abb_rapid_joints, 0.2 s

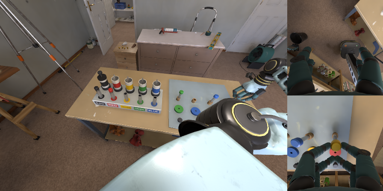R joints 99 135 -96 81 84 -89 81, 57 -713 125, 0 0 -100, -71 -71 0, 20, tips 18 -16 131, 19 20 132, -19 5 127, -19 -6 127. L joints -16 130 20 98 -52 85 -71, 442 360 324, 0 0 -100, 0 -100 0, 112, tips 19 66 131, 19 -66 131, -19 -66 131, -19 66 131. Torso joints 716. Base. Head -35 52. Camera 112 -45 589, 50 -36 -79, -58 -81 0
T_ROB_R: MoveAbsJ [98.6,134.8,-96.3,80.8,83.9,-88.8,81.3], vmax, fine, tool0;
T_ROB_R: g_MoveTo 20.0;
T_ROB_R: Set_thumb [18.4,-16.0,130.8];
T_ROB_R: Set_index [18.6,20.2,131.5];
T_ROB_R: Set_middle [-18.6,5.3,126.7];
T_ROB_R: Set_ring [-18.6,-6.4,126.5];
T_ROB_L: MoveAbsJ [-16.0,130.1,20.3,97.8,-52.0,85.0,-70.9], vmax, fine, tool0;
T_ROB_L: g_MoveTo 111.7;
T_ROB_L: Set_thumb [18.6,66.1,131.0];
T_ROB_L: Set_index [18.6,-66.1,131.0];
T_ROB_L: Set_middle [-18.6,-66.1,131.0];
T_ROB_L: Set_ring [-18.6,66.1,131.0];
Set_torso [715.9];
Set_base [0.0,0.0,0.0];
Set_head [-35.5,51.9];

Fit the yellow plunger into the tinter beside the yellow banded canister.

T_ROB_R: MoveAbsJ [94.5,135.5,-86.9,85.4,86.1,-96.0,83.3], vmax, fine, tool0;
T_ROB_R: g_MoveTo 5.0;
T_ROB_R: Set_thumb [18.4,-2.5,125.3];
T_ROB_R: Set_index [18.6,-2.7,122.3];
T_ROB_R: Set_middle [-18.6,-2.8,122.6];
T_ROB_R: Set_ring [-18.6,1.5,122.5];
